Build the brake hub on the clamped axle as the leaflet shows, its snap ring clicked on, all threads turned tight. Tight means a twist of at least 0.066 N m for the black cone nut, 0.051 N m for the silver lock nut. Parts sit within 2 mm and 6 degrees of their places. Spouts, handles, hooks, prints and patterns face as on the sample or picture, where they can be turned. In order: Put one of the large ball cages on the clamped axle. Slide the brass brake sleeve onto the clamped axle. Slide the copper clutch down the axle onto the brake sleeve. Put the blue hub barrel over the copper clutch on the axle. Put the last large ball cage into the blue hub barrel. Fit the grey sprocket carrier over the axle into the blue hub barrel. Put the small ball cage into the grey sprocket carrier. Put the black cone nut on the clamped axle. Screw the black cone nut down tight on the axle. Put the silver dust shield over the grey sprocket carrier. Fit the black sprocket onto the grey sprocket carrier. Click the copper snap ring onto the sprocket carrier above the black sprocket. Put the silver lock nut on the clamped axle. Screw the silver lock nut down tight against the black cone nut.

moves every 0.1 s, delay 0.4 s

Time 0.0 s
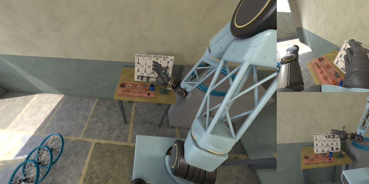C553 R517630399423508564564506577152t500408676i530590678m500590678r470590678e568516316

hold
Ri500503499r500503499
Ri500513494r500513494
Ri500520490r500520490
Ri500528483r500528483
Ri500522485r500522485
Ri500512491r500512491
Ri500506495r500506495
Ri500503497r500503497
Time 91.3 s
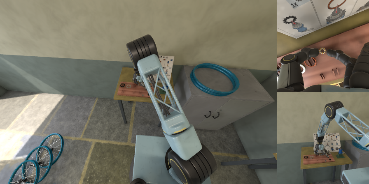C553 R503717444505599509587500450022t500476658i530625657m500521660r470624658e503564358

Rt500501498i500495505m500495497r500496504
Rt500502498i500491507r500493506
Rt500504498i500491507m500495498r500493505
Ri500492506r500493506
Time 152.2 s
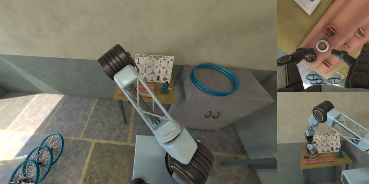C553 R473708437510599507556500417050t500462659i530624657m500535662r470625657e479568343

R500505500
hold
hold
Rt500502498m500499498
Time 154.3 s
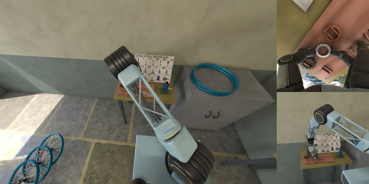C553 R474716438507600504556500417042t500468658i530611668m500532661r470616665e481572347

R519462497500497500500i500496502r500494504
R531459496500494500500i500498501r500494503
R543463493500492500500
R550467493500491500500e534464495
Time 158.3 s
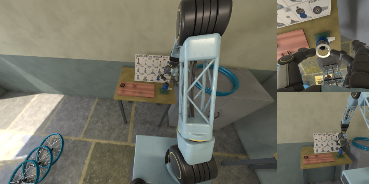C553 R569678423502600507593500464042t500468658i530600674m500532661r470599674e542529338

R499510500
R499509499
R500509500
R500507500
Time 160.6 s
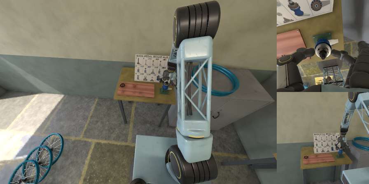C553 R569690423503600507593500464047t500464658i530615665m500535661r470617663e543535345

R500484500i500501499r500501499
R499468500
R498456500
R491452501
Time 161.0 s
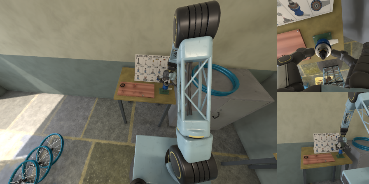C553 R569690423502600507593500464047t500464658i530624658m500535660r470623658e543535345

R482459502500501500500t500497502m500502503
R465474505499502500500
R453489507498503500500t500498502
R445505509498504500500
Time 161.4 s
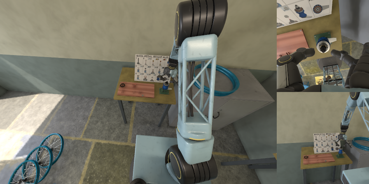C553 R569679423502600507593500464047t500464658i530624657m500535660r470624657e542529338

R444515510499504500500
R444520508499503501500
R444520508499503501500
R444520508499503501500
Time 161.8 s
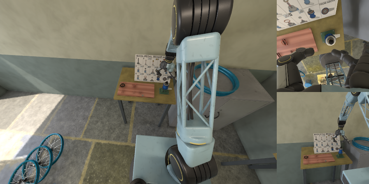C553 R557667425503600506592500461052t500462660i530625657m500537663r470624657e535525332

R444521509499503501500
R444521509499504501500
R445520509500504501500
R444520508500503501500
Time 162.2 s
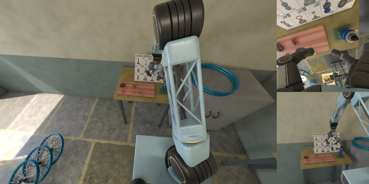C553 R534673429503600505590500457052t500461661i530625657m500537663r470624657e524531336

R444520508500503501500
R445520509499504501500
R445520509499504501500e475526509
R445520508499503501500e476527509
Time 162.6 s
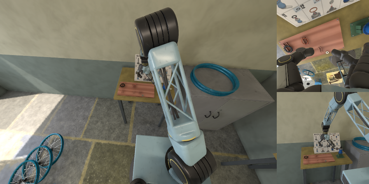C553 R512682432502600503588500452052t500461661i530625657m500537663r470624657e512539340

R445520508500503501500
R444520508500503501500
R446521508500503501500
R454520507500503501500
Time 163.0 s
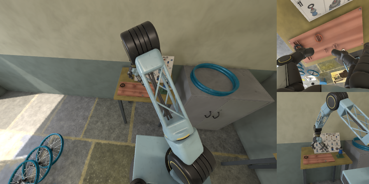C553 R490690436502600501585499447052t500461661i530625657m500537663r470624657e500549344

R463520506500502501500
R477517504500501501500
R489514502500501501500
hold
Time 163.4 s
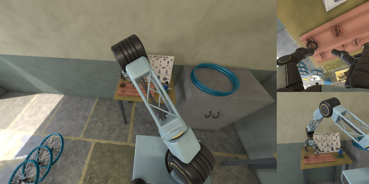C553 R468698439501600500583499444052t500461661i530625657m500537663r470624657e489562347

R500502499
hold
hold
hold
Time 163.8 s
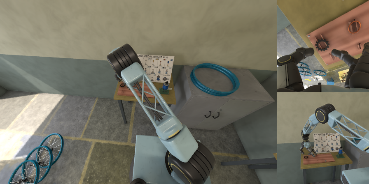C553 R457705441501600500581499442052t500461661i530625657m500537663r470624657e484571349

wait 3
R501501500500502500500
R501503500500504500500
R500505500500507500500
R500506500500509500500
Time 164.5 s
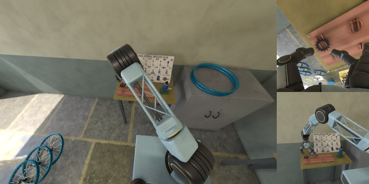C553 R456706441500600500581500442052t500461661i530625657m500537663r470624657e484571349

R500507500500511500500
R501508501500512500500
R501509501500512501500
R500510501500511501500
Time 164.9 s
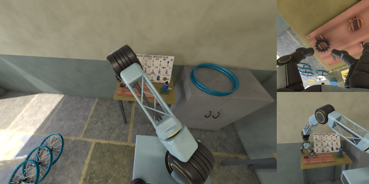C553 R457707441500600500577500436052t500461661i530625657m500537663r470624657e483572349

R501510500500509500500
R500510500500507500500
R500509500
R501508500
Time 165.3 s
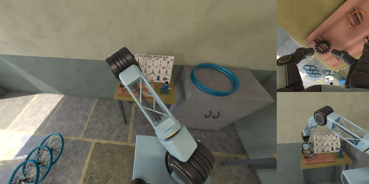C553 R457711441500600500566500424052t500461661i530625657m500537663r470624657e481574349

hold
hold
R500500500
R500500500t500505497m500496497
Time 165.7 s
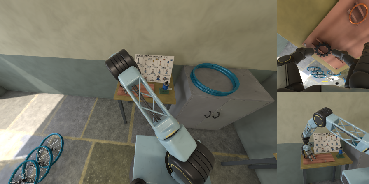C553 R457715441500600500559500419052t500461661i530625657m500537663r470624657e480577350

Rt500506497m500495497
Rt500501499m500499500
Rt500501500i500498502m500497501r500498502
Rt500501499i500493506m500496500r500495505
Ri500493506r500493506
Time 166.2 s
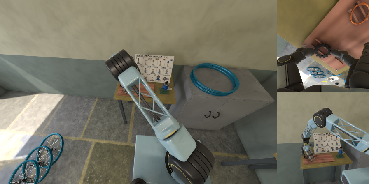C553 R457715441500600500559500419049t500463660i530625657m500535662r470624657e480578350

Rt500503499i500492506r500492506
Ri500492506r500494505
Ri500492506r500492505
Ri500492505r500493505
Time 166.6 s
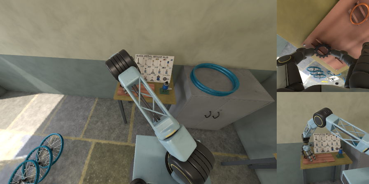C553 R457715441500600500559500419047t500463659i530621660m500534662r470622659e480578350

Rr500496502
R500500500i500496502r500496503
R500495500
R502490499
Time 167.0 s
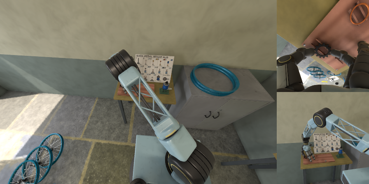C553 R457715441500600500559500419047t500463659i530612667m500534661r470612667e480578350

R511486498i500497502m500495499r500498501
R521487497t500504498i500494503m500494498r500498501
R535485496i500492504r500496502
R546484493i500493504r500495503
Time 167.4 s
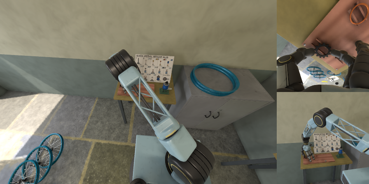C553 R457714441500600500559500419047t500464659i530607670m500534662r470608670e480577350

R552481492500499500500i500494503r500494503
R554481491r500495503
R554482492
R555482491t500503499i500498501r500496501
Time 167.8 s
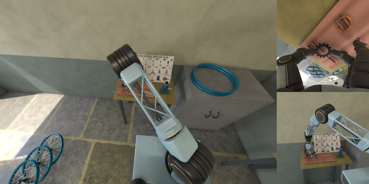C553 R467709440500600500559500419047t500464659i530600673m500534662r470604672e484571349

R555481491499499499500r500498500
R554481491r500498500
R553482492r500498501
R554482492500499500500
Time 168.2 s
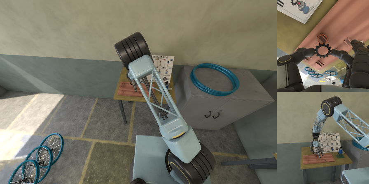C553 R488701436499600501560501420047t500464659i530596675m500534662r470599675e494558348

R555482492
R555481491
R554481491
R554481492
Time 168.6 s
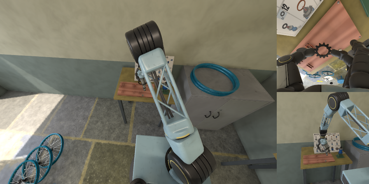C553 R510694433500600500561500421047t500464659i530595676m500534662r470596676e505549346

R554482492500499499500
R555482492
R554482491
R554482492499499500500
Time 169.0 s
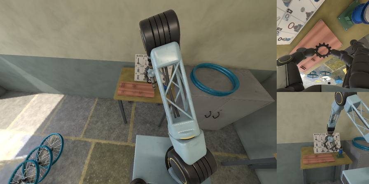C553 R531687429499600500562501421047t500464659i530595676m500534662r470595676e517541344

R548485492
R541488494
R529494495
R520498497
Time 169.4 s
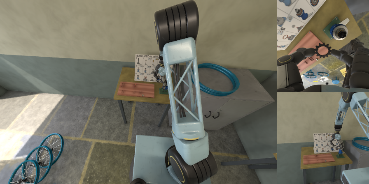C553 R553679426500600501563501422047t500464659i530595676m500534662r470595676e527535342

R510504499
R503507500
R500506500
R500503500
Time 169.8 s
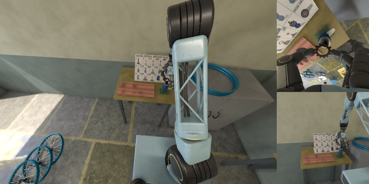C553 R568676423499600500563500423047t500464659i530595676m500534662r470595676e536532341

hold
hold
hold
hold
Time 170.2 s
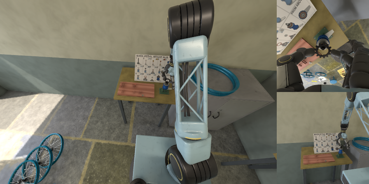C553 R570678423500600500563500422047t500464659i530595676m500534662r470595676e537533342

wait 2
R499505500
R499512500
R499519500
R500522500m500493497e505508510
R501519500
R501514499
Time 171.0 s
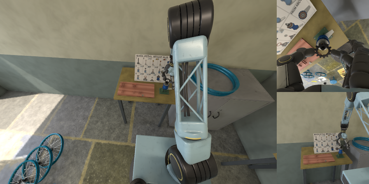C553 R569678423500600500563500422047t500464659i530595676m500534662r470595676e537533342

R500509500
R499507499
R500504500
hold
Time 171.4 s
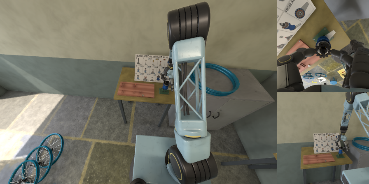C553 R569687423500600500563500422047t500464659i530595676m500534662r470595676e538537347

hold
Rt500502499m500497499
Rt500499500m500499500
Rt500499501m500501500
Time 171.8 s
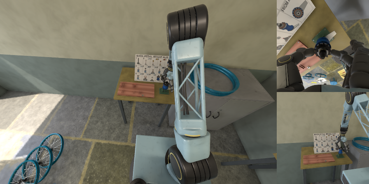C553 R569689423500600500563500422047t500463659i530595676m500534661r470595676e538538348

Rt500499502
Rt500498503m500502501
Rt500498503m500502502
Rt500498503m500503503
Rm500502503
Rm500502502
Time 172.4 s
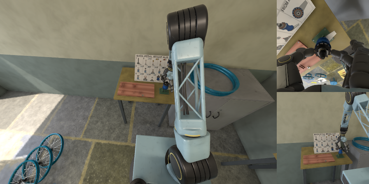C553 R569689423500600500563500422049t500462660i530595676m500534660r470595676e538538348

Rt500500501m500500501
Rm500499499
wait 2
R500493500
R500484500
R500470500t500500499i500506497m500501501r500506497
R497462500500498500500t500502496i500530481m500498497r500530481
